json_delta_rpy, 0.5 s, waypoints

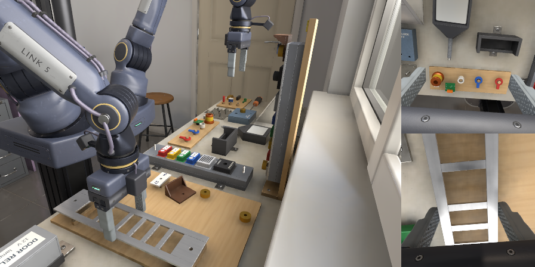R 432 -307 795, 0 0 -100, 1 100 0, 77. L 461 244 1003, 0 0 -100, 0 -100 0, 110. Base. Camera 721 -601 1149, -38 83 -40, 90 43 3

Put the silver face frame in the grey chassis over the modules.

{"right": {"position": {"x": 5.8, "y": 58.0, "z": 40.0}, "rotation": {"roll": 0.0, "pitch": -0.2, "yaw": -37.4}, "grip": 0.61}, "left": {"position": {"x": 0.1, "y": 0.8, "z": -0.6}, "rotation": {"roll": 0.0, "pitch": -0.1, "yaw": 0.0}}}
